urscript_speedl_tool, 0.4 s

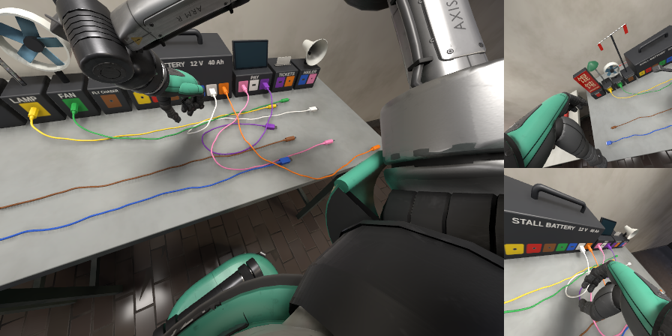R -138 283 340, -6 99 10, 47 -6 88, 19, tips 14 30 124, 23 63 125, 6 64 125, -10 40 66, -21 40 58. L -396 -51 43, 0 100 0, 56 0 -83, 96, tips 15 12 123, 21 -106 124, 4 -106 125, -13 -107 122, -28 -104 102. Base. Head -34 46. Camera 388, 10 82 56, 99 -12 0

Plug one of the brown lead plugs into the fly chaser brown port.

speedl(in_tool([0.034, -0.225, -0.014, 0.13, 0.04, -1.09]), a=5) # right
rq_move(204) # right
set_thumb([0.000, 0.000, 0.000]) # right
set_index([0.000, 0.000, 0.000]) # right
set_middle([0.000, 0.000, 0.000]) # right
set_ring([0.000, 0.000, 0.000]) # right
set_little([-0.001, -0.002, 0.002]) # right
speedl(in_tool([0.000, 0.000, 0.000, 0.00, 0.00, 0.00]), a=5) # left
rq_move(0) # left
set_thumb([0.000, 0.000, 0.000]) # left
set_index([0.000, 0.000, 0.000]) # left
set_middle([0.000, 0.000, 0.000]) # left
set_ring([0.000, 0.000, 0.000]) # left
set_little([0.000, 0.000, 0.000]) # left
set_base([0.000, 0.000, 0.000])
set_head([0.00, 0.00])
